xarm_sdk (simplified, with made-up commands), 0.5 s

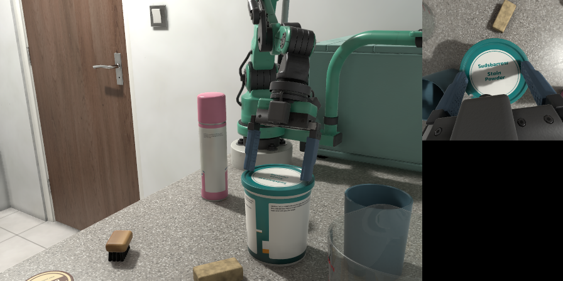R 321 228 1046, 37 4 -93, 10 -99 0, 76. Camera 823 518 1264, -74 -60 -29, -62 78 -3
arm.set_servo_cartesian([320.8, 228.4, 1046.0, 180.0, -21.8, 5.8])
arm.set_gripper_position(850)

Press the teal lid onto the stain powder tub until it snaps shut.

arm.set_servo_cartesian([310.2, 227.3, 1102.0, 179.7, -21.6, 5.8])
